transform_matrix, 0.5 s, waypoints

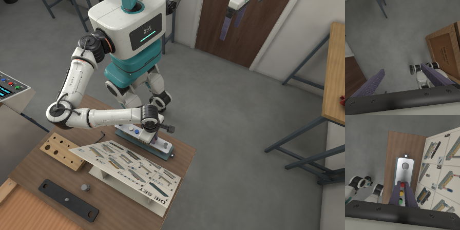R 446 -301 106, -1 0 -100, 22 -98 -1, 14. L 407 330 346, 0 0 -100, 0 -100 0, 128. Base. Camera 686 -488 910, -28 38 -88, 76 64 4
right matrix: 0.976 0.219 -0.005 0.446 0.219 -0.976 0.005 -0.301 -0.004 -0.006 -1.000 0.106; gripper: 0.014
left matrix: 1.000 0.000 0.000 0.407 0.000 -1.000 0.000 0.330 0.000 0.000 -1.000 0.346; gripper: 0.128
base: 0.000 0.000 0.000

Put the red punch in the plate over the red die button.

right matrix: 0.976 0.219 -0.006 0.446 0.219 -0.976 0.005 -0.301 -0.004 -0.006 -1.000 0.103; gripper: 0.029
